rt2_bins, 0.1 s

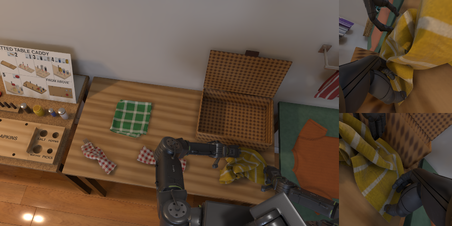R 392 -217 21, 0 0 -100, 99 10 0, 37, tips 13 14 105, 18 64 105, 3 64 105, -11 64 102, -23 67 92. L 491 -35 13, 36 -1 -93, -4 100 -2, 36, tips 12 -15 104, 16 -65 105, 4 -63 105, -11 -63 102, -23 -65 91. Base. Camera -29 219 1420, 45 6 -89, 15 -99 1

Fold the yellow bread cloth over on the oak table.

0 128 128 127 128 128 128 139 128 128 128 128 128 128 128 128 128 128 128 128 128 128 128 127 129 128 128 135 128 144 128 128 128 128 128 128 128 128 128 128 128 128 128 128 128 128 128 128
